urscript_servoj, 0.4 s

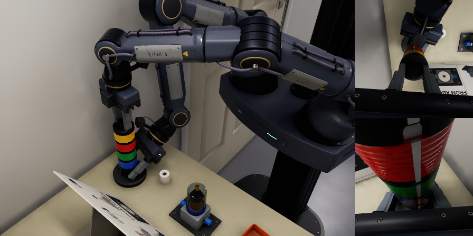R joints -5 66 -5 112 20 -51 -20, 551 -156 832, 77 -6 -64, -8 -100 0, 55. L joints -32 73 16 40 -31 82 -125, 548 -156 1022, 0 0 -100, -14 99 0, 31. Torso joints 587. Base. Camera 822 477 1622, -44 -61 -66, -82 58 1
servoj([-0.0821, 1.1501, -0.0871, 1.9614, 0.3488, -0.8963, -0.3544]) # right
rq_move(127) # right
servoj([-0.5646, 1.2799, 0.2751, 0.7030, -0.5433, 1.4279, -2.1762]) # left
rq_move(183) # left
set_torso([0.587])
set_base([0.000, 0.000, 0.0000])

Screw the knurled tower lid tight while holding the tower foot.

servoj([-0.0862, 1.1506, -0.0900, 1.9574, 0.3583, -0.8882, -0.3616]) # right
rq_move(150) # right
servoj([-0.5325, 1.2957, 0.3745, 0.6927, -0.6338, 1.4518, -2.8906]) # left
rq_move(254) # left
set_base([0.000, 0.000, -0.0001])
